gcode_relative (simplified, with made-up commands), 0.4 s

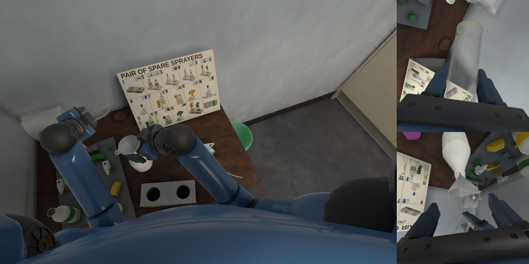R 375 162 254, 32 64 -70, -89 46 1, 93. L 495 352 259, 72 17 -67, 56 44 71, 52. Base. Camera 95 -6 830, 47 -5 -88, -10 -100 0

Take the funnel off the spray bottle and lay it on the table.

T1 G91 G1 X0.4 Y0.4 Z-0.3
T2 G91 G1 X38.2 Y-45.4 Z-7.9 A-1.8 B12.5 C-28.5 S42.4
